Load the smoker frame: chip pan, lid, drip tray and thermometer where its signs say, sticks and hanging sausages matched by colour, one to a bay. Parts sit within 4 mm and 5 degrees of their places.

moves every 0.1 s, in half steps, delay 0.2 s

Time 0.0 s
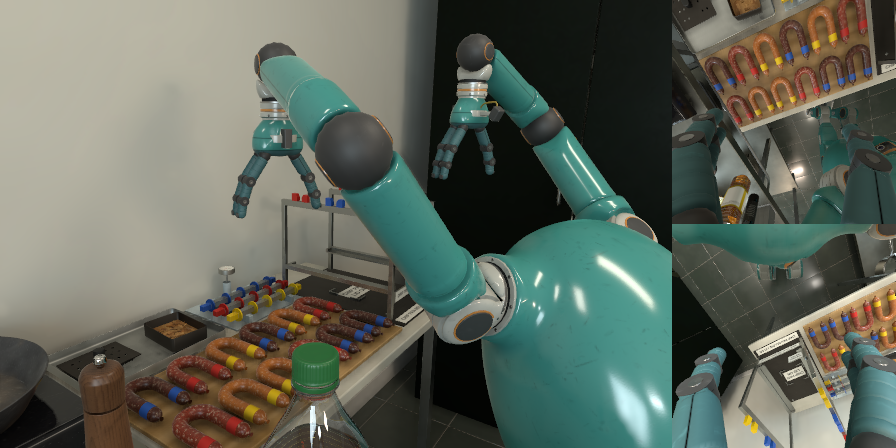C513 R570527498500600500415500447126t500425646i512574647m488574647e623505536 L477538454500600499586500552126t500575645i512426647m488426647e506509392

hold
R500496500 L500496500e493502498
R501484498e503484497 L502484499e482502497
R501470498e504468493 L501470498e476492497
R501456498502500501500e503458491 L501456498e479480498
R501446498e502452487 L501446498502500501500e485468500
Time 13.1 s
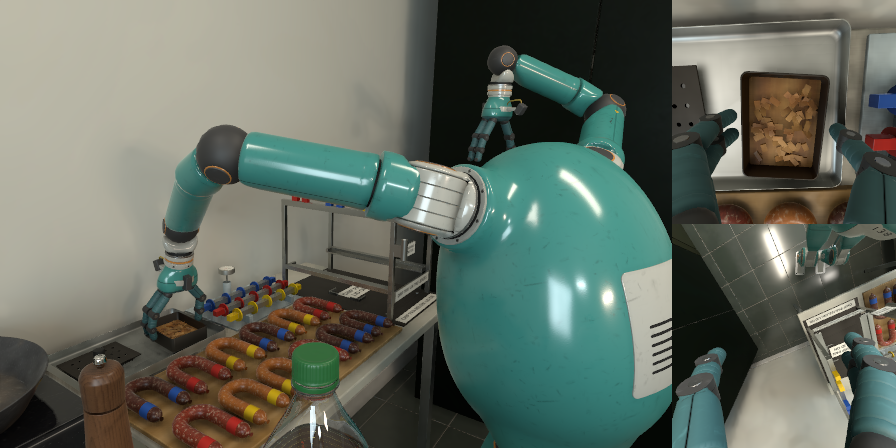C513 R604523561500600500417500444126t500425646i512574647m488574647e673496560 L413615493487599511563500578102t500560646i512441646m488441646e457515437

Lt500496500i500506500m500506500
Li500506500m500506500
Li500506500m500506500
Lt500499500i500506500m500506500
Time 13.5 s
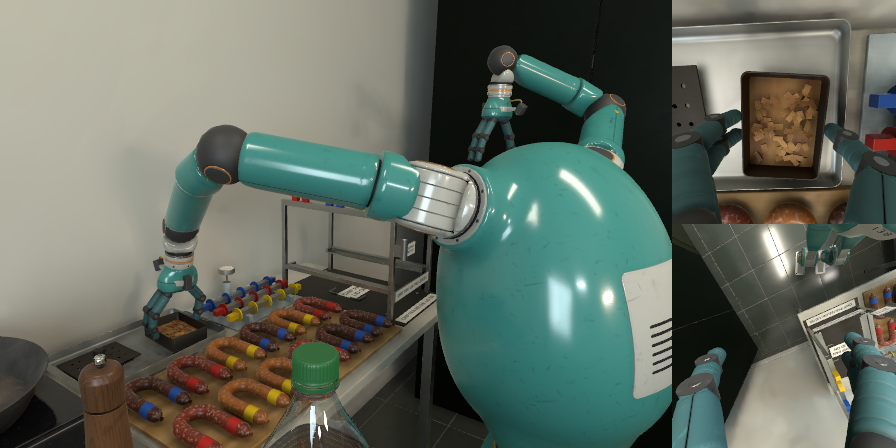C513 R604523561500600500417500444126t500425646i512574647m488574647e673496560 L413615493487599511563500578090t500554646i512447646m488447646e457515437

Lt500497500i500503500m500503500
Lt500486501i500509501m500509501
Lt500477499i500515500m500515500
Lt500476499i500517500m500517500
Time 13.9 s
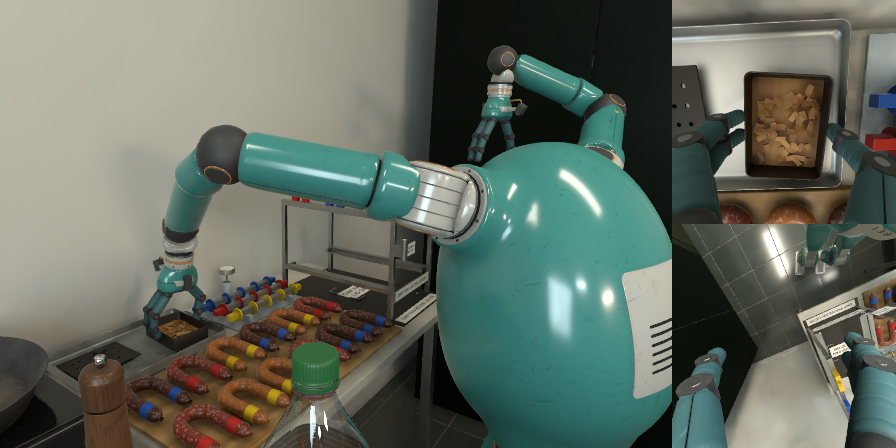C513 R604523561500600500417500444126t500425646i512574647m488574647e673496560 L413615493487599511563500578087t500554646i512450646m488450646e457515437

L500494500t500475498i500520499m500520499
L500486500
L500468500
L500448500t500475498
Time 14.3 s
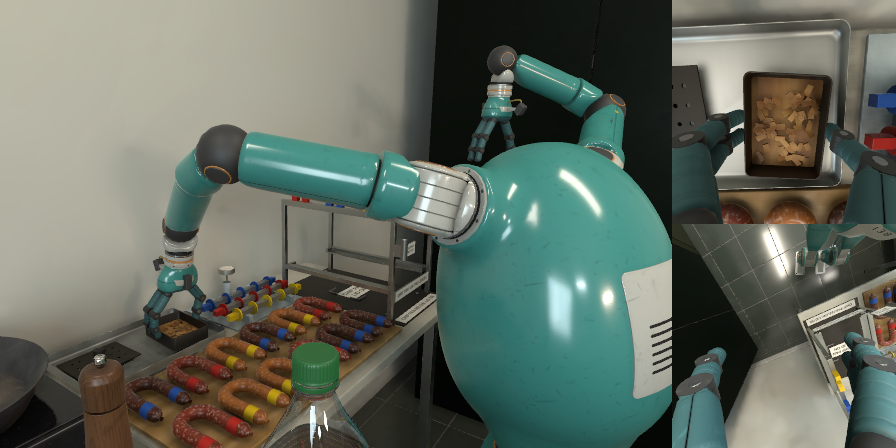C513 R604523561500600500417500444126t500425646i512574647m488574647e673496560 L413614493487599511563500578084t500552646i512451647m488451647e458515437

L503432503500494500500e505476474
R500500500 L509428505501482499500e505480472
L520426514500472500500e507476481
L532424522500466500500
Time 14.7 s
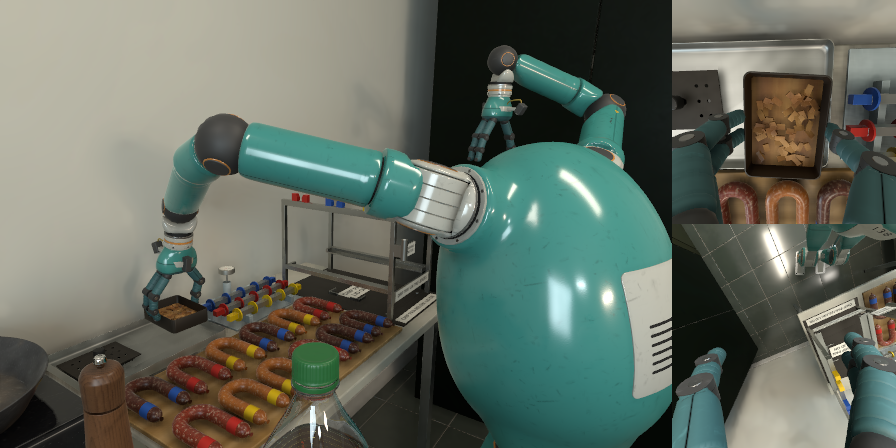C513 R604523561500600500417500444126t500425646i512574647m488574647e673496560 L414603493486599510561500580084t500552646i512451647m488451647e458511433

L546424530500462500500
L556424537500462500500
L562428542500462500500
L566430543500462500500
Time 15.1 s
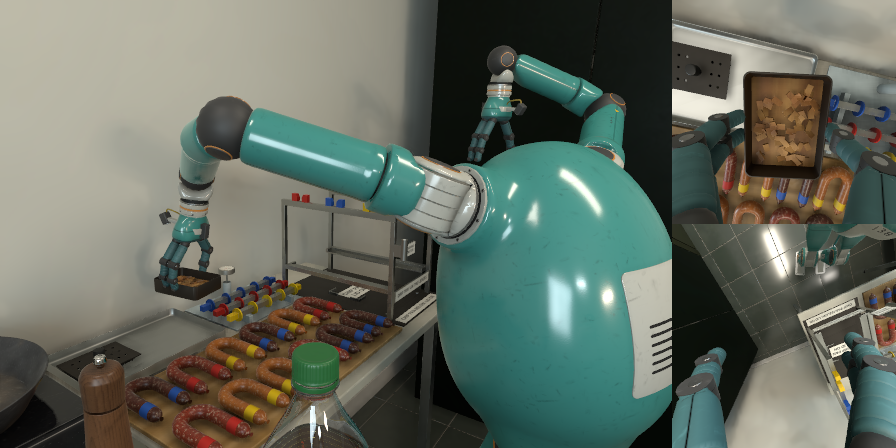C513 R604523561500600500417500444126t500425646i512574647m488574647e673496560 L422586499484598507538500593084t500552646i512451647m488451647e460504430

L571430547500464500500
L574430550501464499500e519458538
L574434550503464500500e523458546
L572436549501464501500e525464546
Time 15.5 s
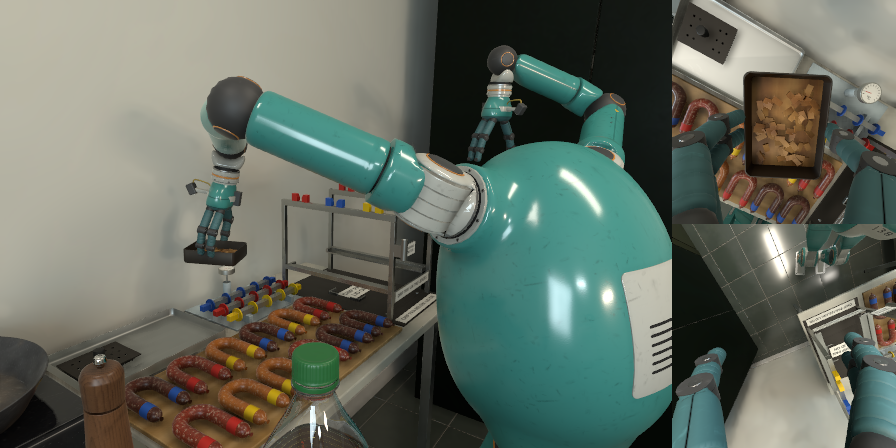C513 R604523561500600500417500444126t500425646i512574647m488574647e673496560 L436571508483598502511500599084t500552646i512451647m488451647e463497435

L576440550500464500500e531466551
L575438552501464499500e533464556
L575438552501466499500
L578438551500466500500
